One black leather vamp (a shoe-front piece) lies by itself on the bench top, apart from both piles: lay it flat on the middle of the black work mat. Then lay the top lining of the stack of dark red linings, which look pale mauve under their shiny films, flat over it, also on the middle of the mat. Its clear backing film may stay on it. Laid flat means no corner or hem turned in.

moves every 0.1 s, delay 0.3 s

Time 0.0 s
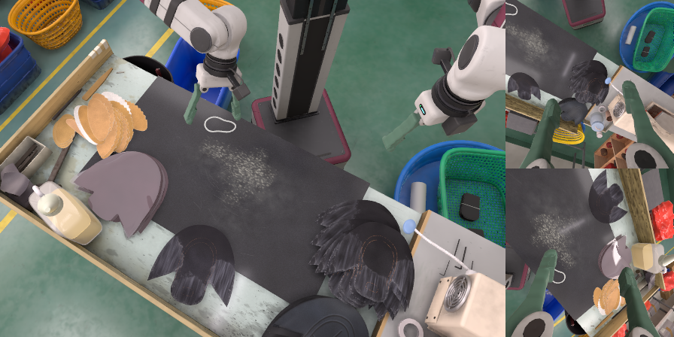C568 R475684356481590461408470474100e440611408 L573648325500600500597500524100e601611375

hold
R501500500
R504501500500501497500
R510503500501501493500
R516505501502502489500
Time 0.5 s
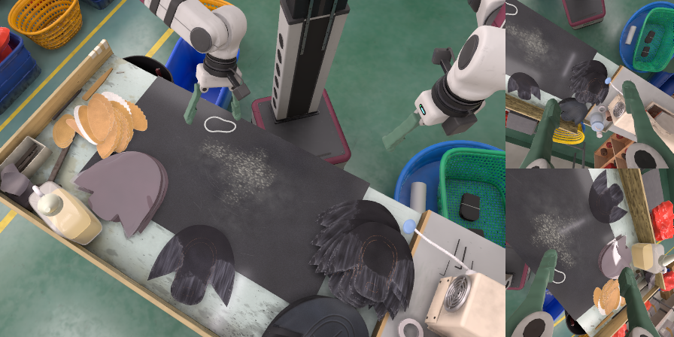C568 R475684356481590461408470474100e440611408 L573648325500600500597500524100e601611375

R523506500502503485500
R529505498502505480500
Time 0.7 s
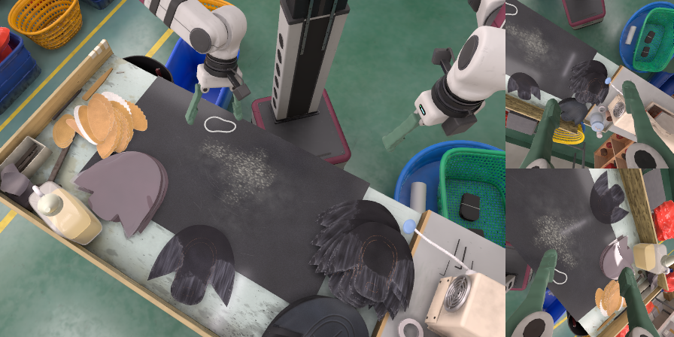C568 R476684356484591461407473475100e440611408 L573648325500600500597500524100e601611375

R535502495502506475500
R539497491502508471500
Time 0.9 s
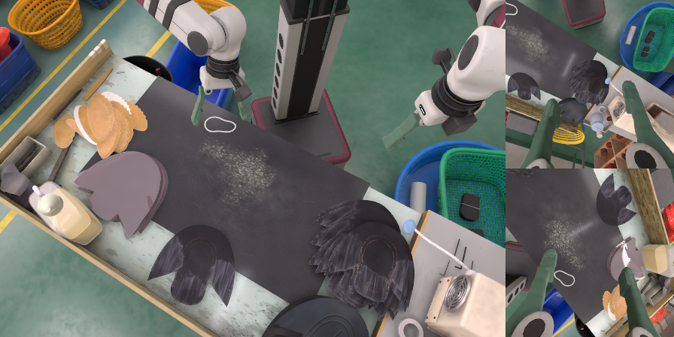C568 R481685356492593463404482476100e439613409 L573648325500600500597500524100e601611375

R542490485500511467500
R541482477498513464500
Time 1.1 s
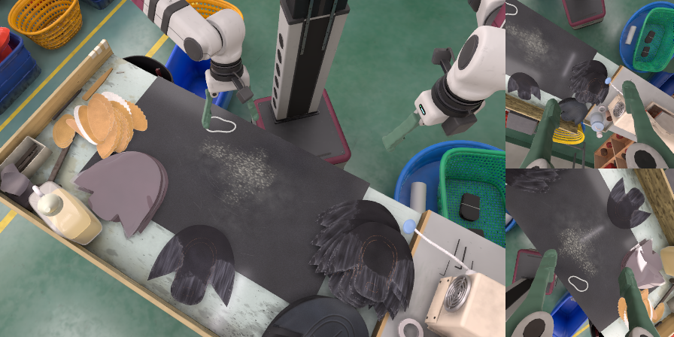C568 R487686356505593464402498481100e439616409 L573648325500600500597500524100e601611375

R536474468496515461500
R527465459493518459500
